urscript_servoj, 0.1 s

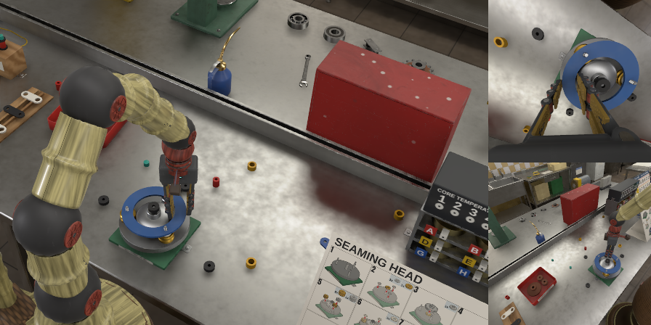R joints -17 -2 37 110 0 35 -27, 445 124 110, 0 0 -100, -69 72 0, 34. Torso joints 268. Base. Camera -287 -689 1467, 52 44 -73, 68 -73 5
servoj([-0.2898, -0.0278, 0.6401, 1.9121, 0.0010, 0.6153, -0.4725])
rq_move(190)
set_torso([0.268])
set_base([0.000, 0.000, 0.0000])

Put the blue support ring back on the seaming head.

servoj([-0.2898, -0.0263, 0.6415, 1.9121, 0.0025, 0.6135, -0.4728])
rq_move(166)
